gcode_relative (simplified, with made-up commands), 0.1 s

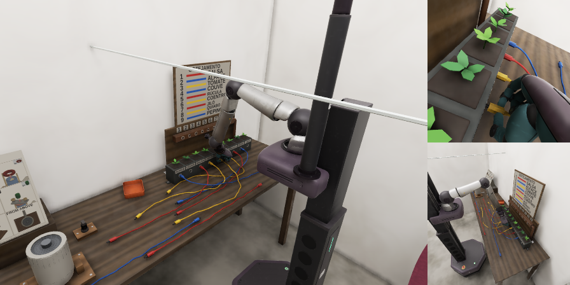R 602 -116 35, 26 -1 -96, -5 -100 0, 1, tips 17 36 106, 19 58 107, 6 45 63, -10 43 56, -22 42 51. Base. Camera -372 907 834, 65 -63 -43, -69 -72 3

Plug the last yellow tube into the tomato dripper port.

G91 G1 X0.0 Y0.0 Z0.0 A0.0 B0.0 C0.0 S0.0
